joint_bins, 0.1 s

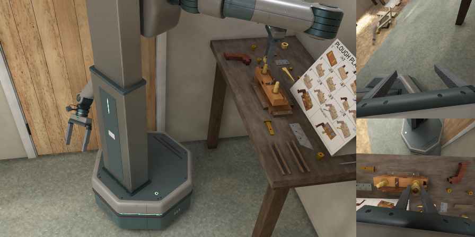R joints 95 73 -112 131 -100 76 -80, 422 -379 962, -1 0 -100, 66 75 0, 33. L joints -5 -6 127 36 127 42 101, -256 251 392, -56 -31 -77, -17 95 -26, 128. Torso joints 795. Base. Camera -848 -1064 1845, 53 51 -67, 71 -70 3

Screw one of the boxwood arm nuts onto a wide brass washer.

128 128 128 128 127 128 128 46 128 128 128 128 128 128 128 255 128 128 128 128
